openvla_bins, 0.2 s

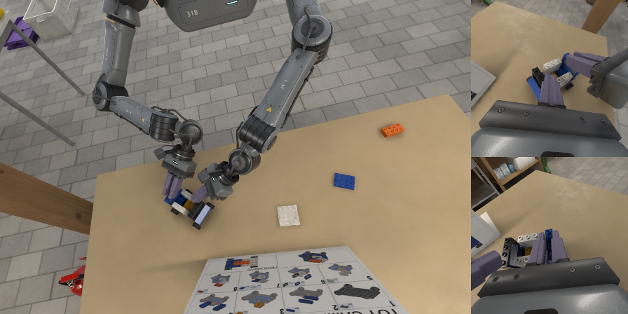R -209 114 758, -35 92 19, -84 -40 37, 14. L -117 125 720, -68 56 47, -33 -81 49, 0. Camera 785, -15 -47 -87

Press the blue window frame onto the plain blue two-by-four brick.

128 129 129 128 128 128 0 128 130 130 128 128 128 1
